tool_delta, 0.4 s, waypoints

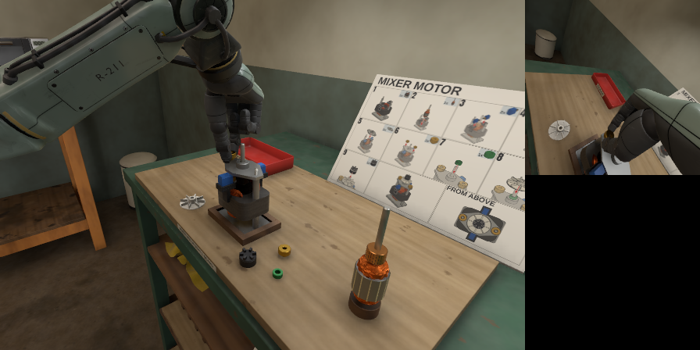R -56 194 509, 1 100 0, 31 0 95, 5, tips 20 39 148, 21 72 150, 8 53 78, -13 49 70. Camera 350, 1 43 90, 100 -2 0

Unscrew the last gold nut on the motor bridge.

R500501499500501449495t501514496i503485495m500501497r500501498
